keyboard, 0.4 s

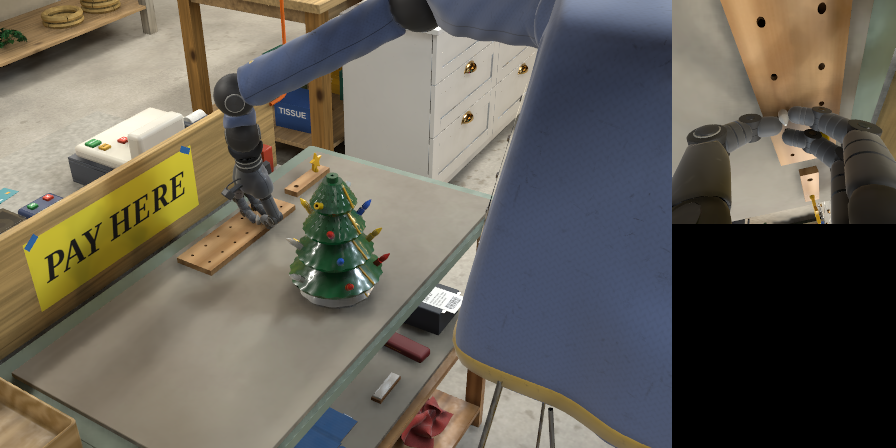R -211 1038 1640, 6 97 23, -67 -13 73, 2, tips 0 -14 159, 15 14 161, -15 9 160. Base. Camera 1070, -2 54 84, 100 3 0

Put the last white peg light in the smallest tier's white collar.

> r11 x1 thumb 0 3 -1 index 0 -1 -2 middle 0 2 -1
